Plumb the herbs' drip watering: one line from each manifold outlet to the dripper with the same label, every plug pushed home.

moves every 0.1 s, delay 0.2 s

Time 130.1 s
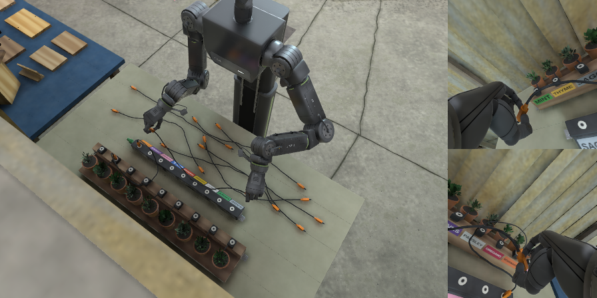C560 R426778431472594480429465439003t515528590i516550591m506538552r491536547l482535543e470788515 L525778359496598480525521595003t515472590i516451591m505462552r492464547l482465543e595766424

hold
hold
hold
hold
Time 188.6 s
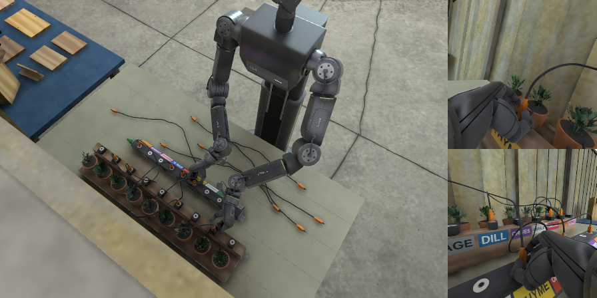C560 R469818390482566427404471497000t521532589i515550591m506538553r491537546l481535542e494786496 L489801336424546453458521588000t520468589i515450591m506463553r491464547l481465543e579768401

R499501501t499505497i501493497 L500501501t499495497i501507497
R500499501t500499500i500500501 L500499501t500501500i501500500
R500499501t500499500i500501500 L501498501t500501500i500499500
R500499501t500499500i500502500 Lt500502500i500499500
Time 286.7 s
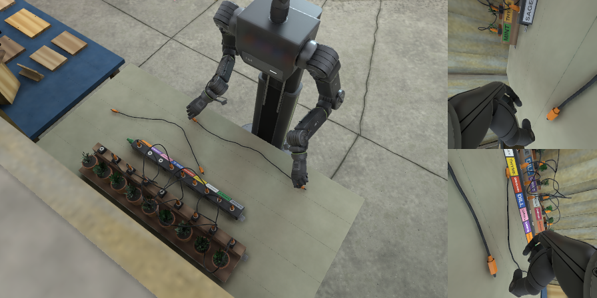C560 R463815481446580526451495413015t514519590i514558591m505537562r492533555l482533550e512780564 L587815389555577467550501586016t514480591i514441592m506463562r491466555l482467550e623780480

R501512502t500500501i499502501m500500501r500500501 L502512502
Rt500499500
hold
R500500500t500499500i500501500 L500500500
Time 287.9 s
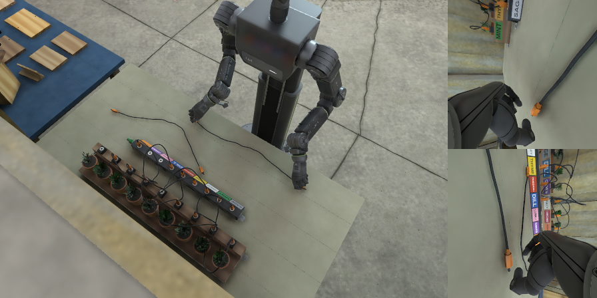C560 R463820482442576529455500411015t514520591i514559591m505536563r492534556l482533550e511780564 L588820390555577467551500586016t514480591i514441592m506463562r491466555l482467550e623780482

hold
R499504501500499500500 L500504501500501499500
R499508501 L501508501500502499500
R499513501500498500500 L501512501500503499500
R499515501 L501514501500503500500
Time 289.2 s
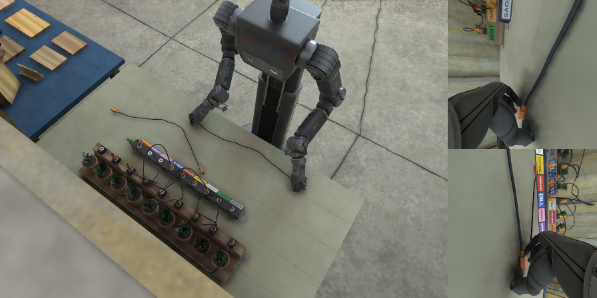C560 R462828482442576528457500410015t513520590i514559591m505536563r492534556l482533550e510780564 L588828390554576465553500585015t513480590i514441591m506463562r491466555l482467550e623780482

Rt501505500i500495500 Lt501496500i500505500
L500502500
Lt501496500i501505500
Ri501495500 Li501505500
hold
Rt501501500i501495500 Lt501498500i501505500
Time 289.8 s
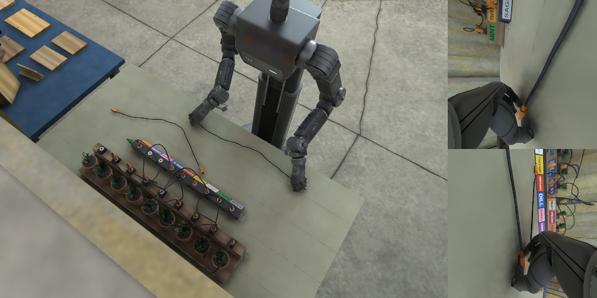C560 R462828482442576527457499410009t514525590i514556591m505536563r492534556l482533550e510780563 L588828390554576465553501585010t514476590i514444591m506463562r491466555l482467550e623780482

Rt501502501 Lt501498500
Ri501496501 Lt501498500i501505500
Rt500503500i500496500 Lt501497500
Rt501501499i500498499m500500499r500500499 Li500501500
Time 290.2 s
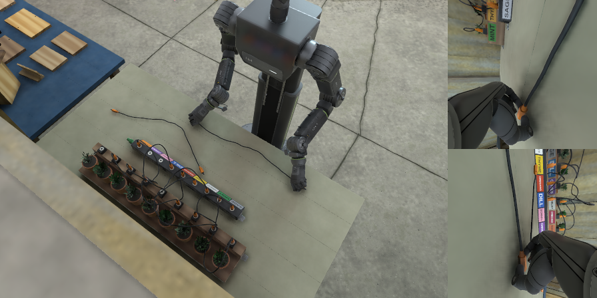C560 R462828482442576527457499410006t514526590i515553591m505536563r492534556l482533550e510780563 L588828390554576465553501585006t514474590i515447591m506463562r491466555l482467550e623780482

Rt501506496i501493496m500500497r500500498l500500499 Lt501498499i501504499
R500503501t502511494i502489494r500500497l500500498 Lt501493496i501508496m500500497r500500498l500500498
Ri502489495m500500497 Lt502489494i503513493
Rt502512495i502490496m500500497r500500497l501500498 Li502512494r500500497l501500498
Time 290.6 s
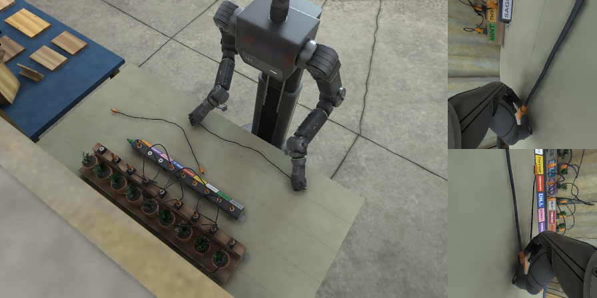C560 R462828482442576528457500410004t514527589i515551590m505536561r492534555l482533549e510780563 L588828390554576465553500585005t514473590i515448591m506463562r491466555l482467550e623780482

Rl501500498 Lt501489496m500500497l501500498
R500501500i502490496m500500497r500500498 Li500511495r500500498
R501497499r500500498l500500498 L499497501m500500497r500500498l500500498
R502492498 L497491501m500500497r500500498l500500498
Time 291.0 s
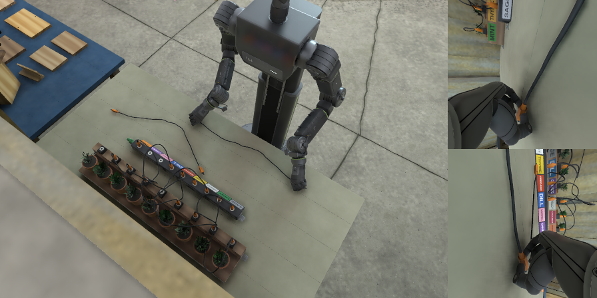C560 R462828482442576528457500410002t514528589i516550590m505537558r492533552l483533547e510780563 L588828390554577465553500585002t515471589i515450590m506463558r491466552l482467547e623780482

R502483494t503512494m500500498r500500498l500500498 L492481500
R500473491499500499500t502508496i499494498m500500498r500500498 L488472498500500501500t501494497i501508496m500500498r500500498l500499498
R496465486494503496500t502505498i499497500m500500498l500501498 L482465495500497507500t500497499i500505498m500500498r500499498
R493462482489506493500m500501498r500501499 L478462492500494513500m500499498l500499498e490507489
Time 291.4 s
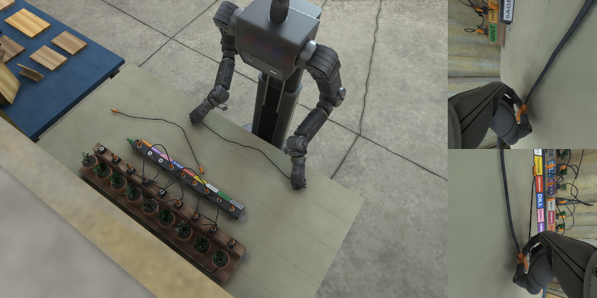C560 R463825481442577528457500410002t514528590i517549590m505537555r492533550l482533545e511781563 L587824390554576465554500584002t515471590i516450591m506463555r492467550l482467545e623780482

R490462479485508491500t501505497i500497499 L475462490500492518500r500499498e489508484
R489465478483509490500i500496498l500501500 L474465489500491520500t501494498i501506498l500499499e492507479
R488467478482509490500t500507497i500494498r499501499 L475468489500491520500e488508480
R488470479482509489500 L475470488500491520500e483508482
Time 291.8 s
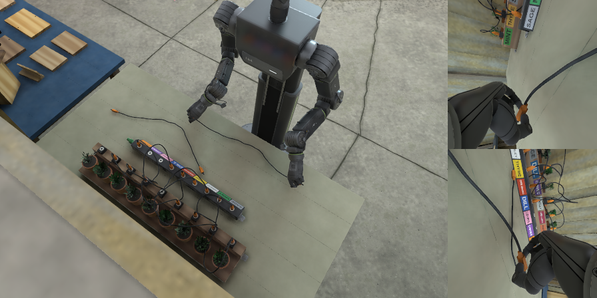C560 R461812475450584521451492413003t515527590i515550591m505537553r492534548l482534543e510783557 L579812388545584469547508588003t515472590i515450591m506462553r492466548l482466543e619783477

R488472479482509489500 L476472488500491521500t500494497i501506497r500499500e486507480
R487473480483510489500 L476474488500491521500e486506479
R486474479483510490500 L477475488500491520500e483507482
R486474479483509490500 L477476488500491520500
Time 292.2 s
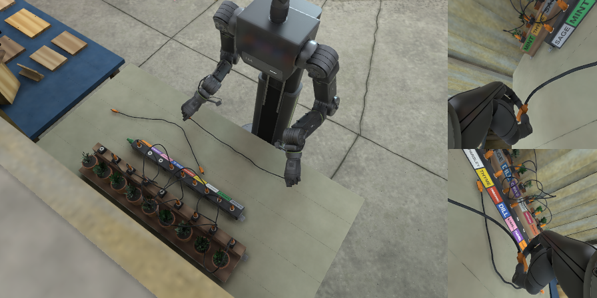C560 R457802467463593507440482422003t515527591i515549591m505538553r491535548l482535543e509786549 L570802384526593473534517592003t515472590i515451592m506462553r492465547l482465543e614785470

R486475479482509490500 L476476487500491520500
R486476479482509490500 L475476487500491521500
R486477479482510490500e491504471 L475476487500491521500
R485476478483509490500e479503476 L474476487500491521500
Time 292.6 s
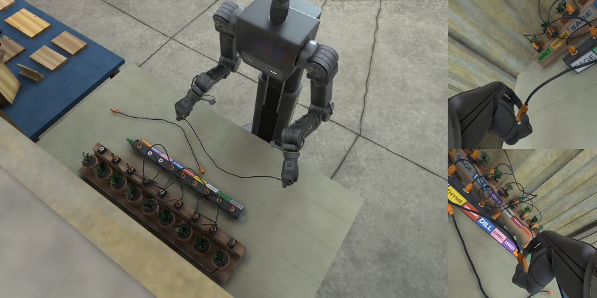C560 R452794459475596491429476434003t515527591i515549591m505538553r491535548l482535543e508788539 L561794379506597475519523595003t515472590i515451592m506462553r492465547l482465543e605788465

R484476477483509489500e468501481 L474476486499491520500
R484475477483509489500e463499484 L472476486499491520500
R485477478484508490500t501508496r500501499e465498486 L474478487499492518500
R487480481487507492500t501510495i501493497e470497487 L477480488500493515500
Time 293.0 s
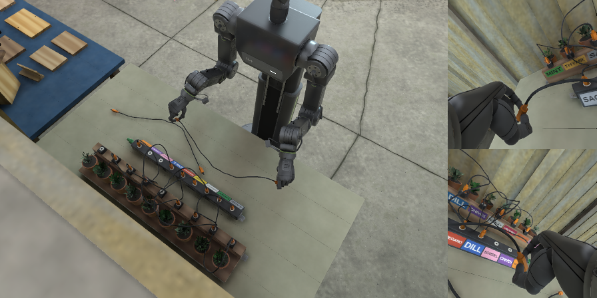C560 R448786450485595474419473448003t514527591i515549591m505538553r491535548l482535543e500789531 L551786375486596475503526597003t515472590i515451592m506462553r492465547l482465543e593789462

R490484484490505494500t501508496i501494498l500500499e477497489 L482484491500495512500
R493488488493504496500i501495498r500501500e483497492 L486488493500496508500
R496492493e489498495 L492493497500498505500
R498496498497501499500 L497496499
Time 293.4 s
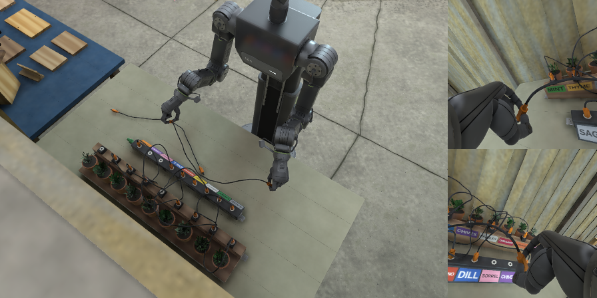C560 R443780443492592461413474458003t514528591i515549592m505538553r491536547l482535543e491788527 L543780370471592473491525596003t515472590i515451592m506462553r492465547l482465543e584789458

R500498500
hold
hold
hold
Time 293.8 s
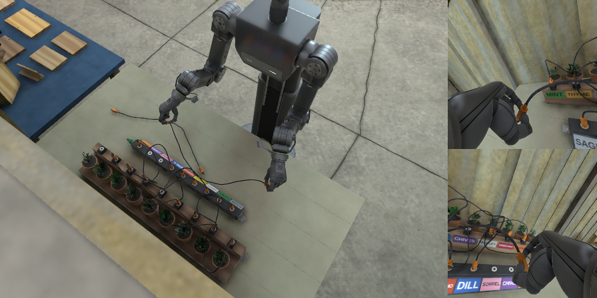C560 R442778441492591458412474460003t514528591i515549592m505538553r491536547l482535542e490788527 L541778370469591473489525596003t515472590i515451592m506462553r492465547l482465543e582788458

hold
R501500502 L501500501
hold
hold
R501499501
